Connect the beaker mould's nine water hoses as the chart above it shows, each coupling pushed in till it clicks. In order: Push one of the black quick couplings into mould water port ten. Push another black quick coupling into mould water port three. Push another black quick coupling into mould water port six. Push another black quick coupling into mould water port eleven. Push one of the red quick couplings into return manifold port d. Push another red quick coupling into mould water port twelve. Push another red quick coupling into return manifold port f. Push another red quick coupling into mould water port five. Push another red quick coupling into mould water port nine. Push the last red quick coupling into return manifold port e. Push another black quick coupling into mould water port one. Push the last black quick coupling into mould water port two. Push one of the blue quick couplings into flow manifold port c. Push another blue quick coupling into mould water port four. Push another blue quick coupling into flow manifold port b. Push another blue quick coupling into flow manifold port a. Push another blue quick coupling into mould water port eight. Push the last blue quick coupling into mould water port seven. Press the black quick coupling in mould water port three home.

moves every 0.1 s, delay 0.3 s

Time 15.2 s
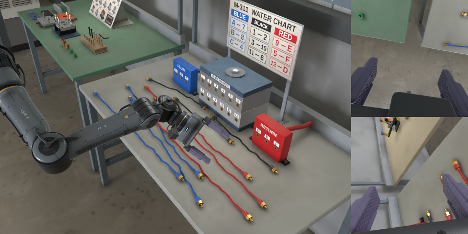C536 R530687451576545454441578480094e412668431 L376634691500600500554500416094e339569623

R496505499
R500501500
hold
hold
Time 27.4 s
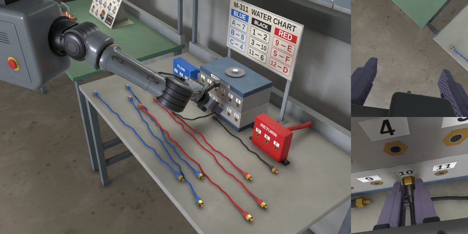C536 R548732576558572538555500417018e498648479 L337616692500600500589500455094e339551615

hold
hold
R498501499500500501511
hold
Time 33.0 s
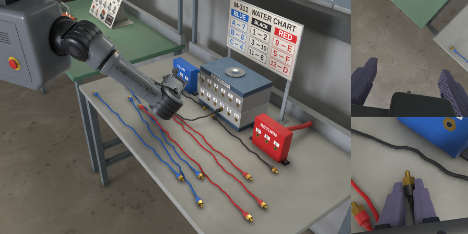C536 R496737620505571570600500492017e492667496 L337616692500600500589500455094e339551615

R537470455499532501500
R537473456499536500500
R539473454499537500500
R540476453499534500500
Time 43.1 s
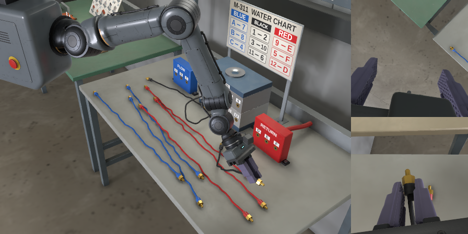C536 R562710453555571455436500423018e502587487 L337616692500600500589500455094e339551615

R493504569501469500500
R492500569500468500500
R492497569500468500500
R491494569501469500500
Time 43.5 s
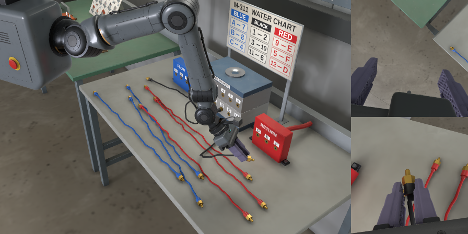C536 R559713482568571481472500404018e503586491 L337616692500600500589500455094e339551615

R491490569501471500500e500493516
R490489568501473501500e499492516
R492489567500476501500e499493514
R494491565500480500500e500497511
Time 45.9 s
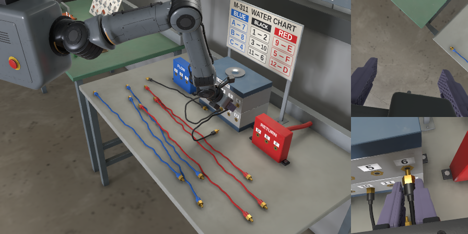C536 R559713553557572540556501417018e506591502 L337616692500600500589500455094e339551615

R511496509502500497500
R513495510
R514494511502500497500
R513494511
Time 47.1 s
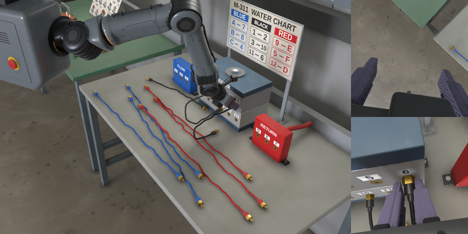C536 R562713555557572539556500417018e507592502 L337616692500600500589500455094e339551615

hold
R498501499500500501500
hold
hold
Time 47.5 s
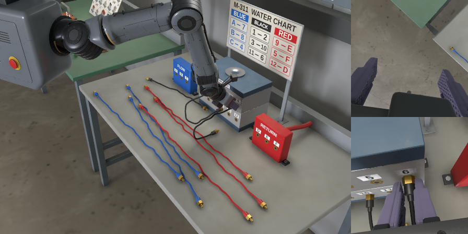C536 R562713555558572539556500417018e507592503 L337616692500600500589500455094e339551615

R498501498500500501511
hold
hold
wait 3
R499499500
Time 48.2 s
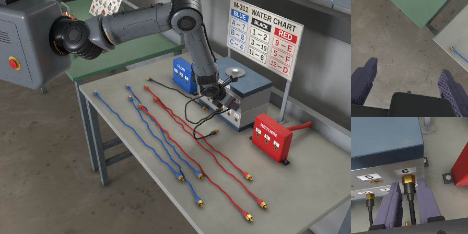C536 R561713554557572539556501417029e507592502 L337616692500600500589500455094e339551615

R495494497
R489489495500500499500
R478484494
R467483494501500498500
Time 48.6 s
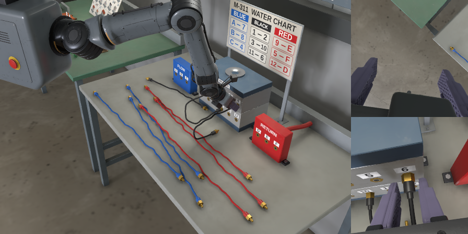C536 R560712554557572539556501417029e506590502 L337616692500600500589500455094e339551615

R461490501502500497500e495487502
R461501508503501496500e502504501
R467517511503501495500e510528494
R475530507503500495523e514547486
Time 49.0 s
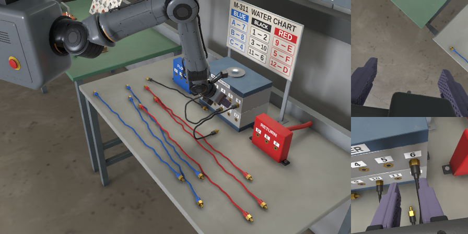C536 R547706552559570540556500417029e503582502 L337616692500600500589500455094e339551615

R485539499503499496500e512558477
R493539493503498497500e505560466
R498528491502498498500
R501516493
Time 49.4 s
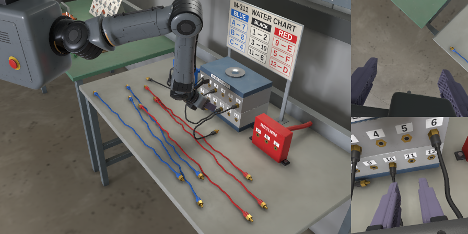C536 R536717555564564543555500417029e508600497 L337616692500600500589500455094e339551615

R502510496500498499500
R501509496
R500511496500499501500
R501510496500499500500e493516482
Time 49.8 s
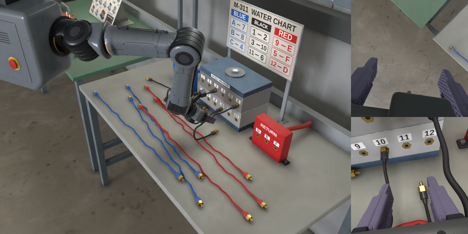C536 R535726552564562545557500418052e507614487 L337616692500600500589500455094e339551615

R505507492e484525459
R504508491e468541439
R499512497501498500500e468542451
R496515500501497501500
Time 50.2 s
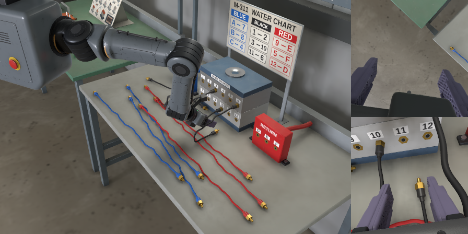C536 R537730550564562545558500419052e504622477 L337616692500600500589500455094e339551615

R500510500
hold
R500502498
hold
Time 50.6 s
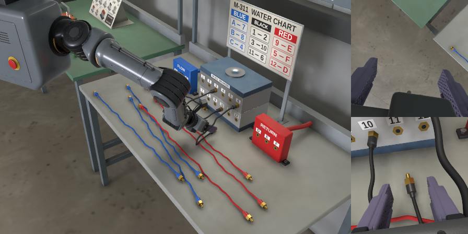C536 R536735548562562547560500420052e495634464 L337616692500600500589500455094e339551615

hold
hold
hold
hold
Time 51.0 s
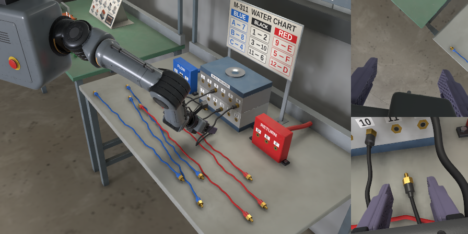C536 R536736548562562547560500420052e494635463 L337616692500600500589500455094e339551615

R504503505500496499477
R508507509500493499500
R508513509501494500500
R505518506501496500500
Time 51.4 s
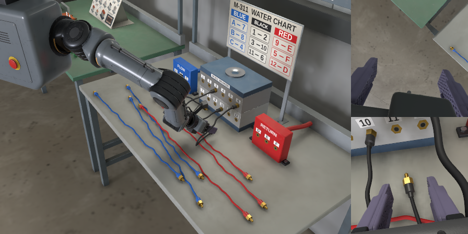C536 R537736549562562549562500422052e494635463 L337616692500600500589500455094e339551615

R501516503
R499510501500499500500
R500504500
hold
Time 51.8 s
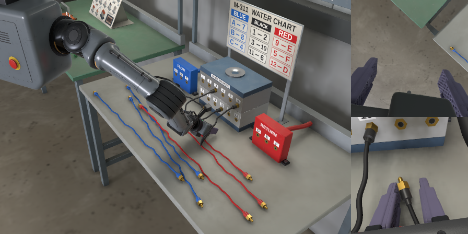C536 R539743552559561553567500426029e490644463 L337616692500600500589500455094e339551615

hold
R500500500500500500471
hold
hold
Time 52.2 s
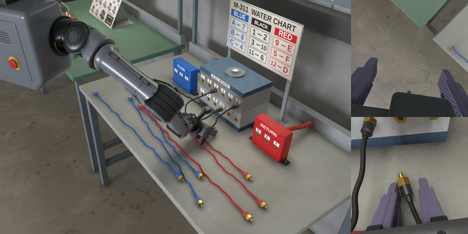C536 R539744552558561553567500426029e490646463 L337616692500600500589500455094e339551615

hold
hold
hold
hold
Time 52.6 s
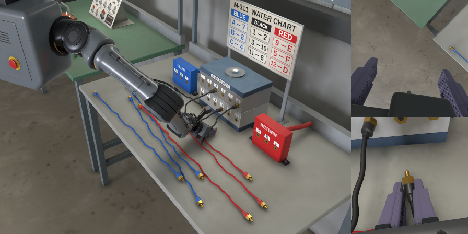C536 R539744552558561553567500426016e490646463 L337616692500600500589500455094e339551615

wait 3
R501489500
R501478500
R503473502499502500500
R504474505499504500500
R503475507500505501500e514472512
R502476506500505501500e502485498
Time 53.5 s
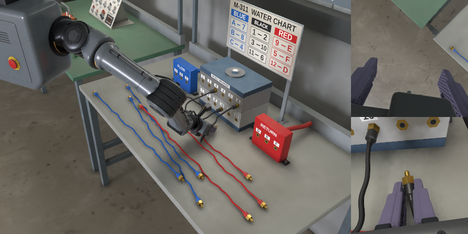C536 R540738551558561553567500426016e495636465 L337616692500600500589500455094e339551615

R501473505499505501500e486504479
R502458506499508501500e469522462
R505450506499510501500e464534465
R508482507499508501500e480536490
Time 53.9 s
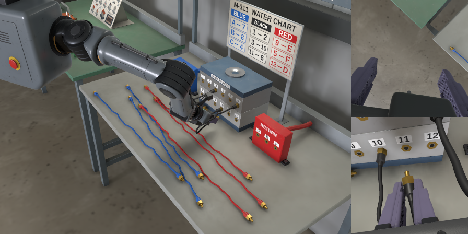C536 R541727554561563548562500421016e496629463 L337616692500600500589500455094e339551615

R511523510500504501500e504524516
R513542512e513517525
R515542510e508521523
R513530508
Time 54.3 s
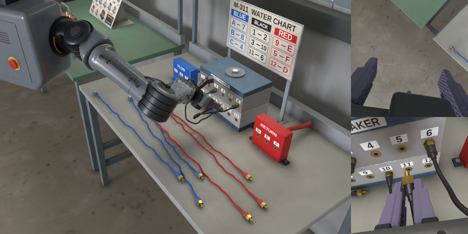C536 R543716557566564539551500414016e488642458 L337616692500600500589500455094e339552615

R510516507
R507506503
hold
hold
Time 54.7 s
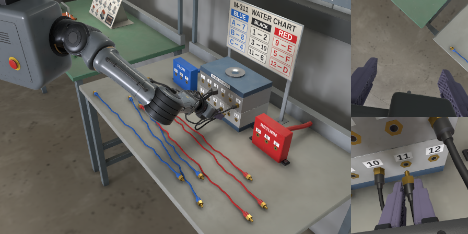C536 R549731561566564539551500414016e489651465 L337616692500600500589500455094e339552615

hold
R500500501
R503500502
R505500503
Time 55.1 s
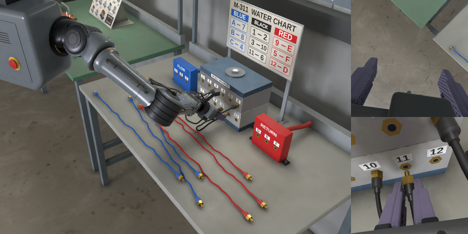C536 R550732562566564540551500414016e489651466 L337616692500600500589500455094e339552615

R507500505
R509499506
R508498506500500499500
R509497506
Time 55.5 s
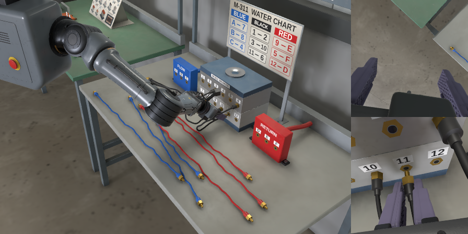C536 R552732563566564540551500414016e490652467 L337616692500600500589500455094e339552615

R511496507501500498500
R512494508
R514493509502500497500
R516492510
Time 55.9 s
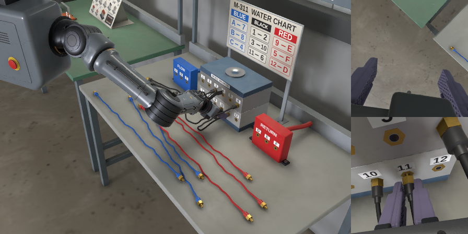C536 R554732564566564539551500414016e490654469 L337616691500600500589500455094e339552615

R515492509
hold
hold
R508495505502501498500
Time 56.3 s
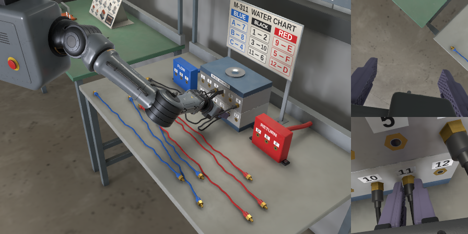C536 R555732565566564539552499414016e490654470 L337617691500600500589500455094e339552615

R503498502501500499500
R500500501501500500500
R498501500501500501500
R498501500500500501500
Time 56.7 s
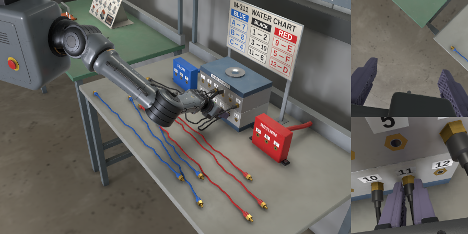C536 R555732565566565539551499414016e490654469 L337617691500600500589500455094e339552615

hold
hold
R498501500500500500513
hold
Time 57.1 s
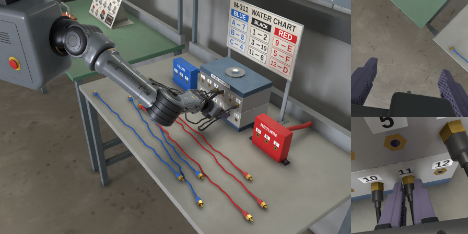C536 R555732565566565539551500414016e490654469 L337616692500600500589500455094e339552615

hold
R498501499
hold
hold
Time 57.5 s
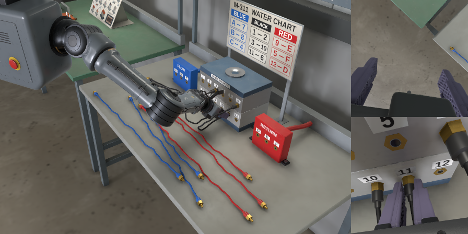C536 R554732565566565539551500414029e490654469 L337616692500600500589500455094e339552615

R499499499
R493493496
R486485491
R478474485500501501500e496479479
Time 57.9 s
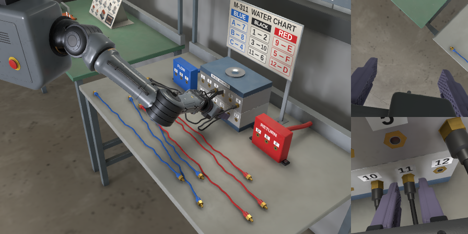C536 R554732565566565539551500414029e490654469 L337616692500600500589500455094e339552615

R473464482500503501500e478496468
R484456479500508501500e469510469
R503449477500516501500e475517483
R521452468499522500500e482521495
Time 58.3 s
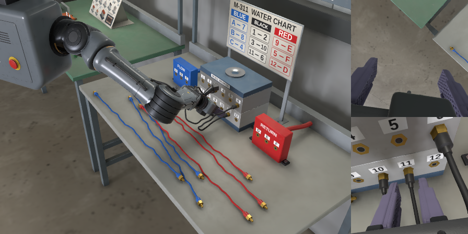C536 R545721559566565538550500413029e487647459 L337616692500600500589500455094e339551615

R530464454499525501523
R529477442499526502500
R525486436499525501500
R521492434500523501500
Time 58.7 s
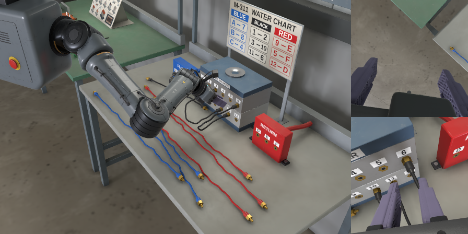C536 R551702545573566517523500403029e477656455 L337616692500600500589500455094e339551615

R518497433500522502500
R514501432500522502500
R512504432500522501500e484512500
R509508431500522501500e486507496
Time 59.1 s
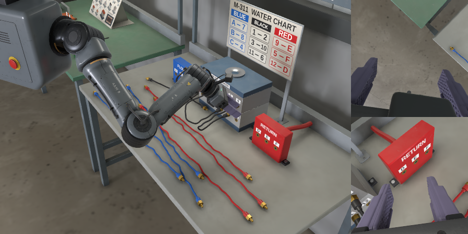C536 R561697516573568492488500401052e469666456 L337616692500600500589500455094e339551615

R505512431500522502500e489501492
R502516433500522501500e489497490
R498521435500522501500e489494487
R493527437500521501500e489492487
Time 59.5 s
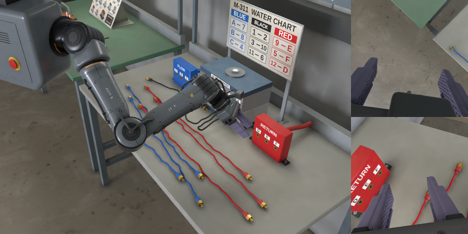C536 R565700486565569469457500409052e463669454 L337616692500600500589500455094e339551615

R489532440500521501500
R485538446500520501500
R481543453501519501500
R482538464501515500500
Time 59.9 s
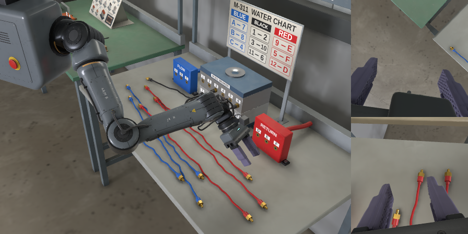C536 R562711459551570451431500428052e458666448 L337616692500600500589500455094e339552615

R486527478500509500500
R492515490500504500500
R497506497500502500500
hold
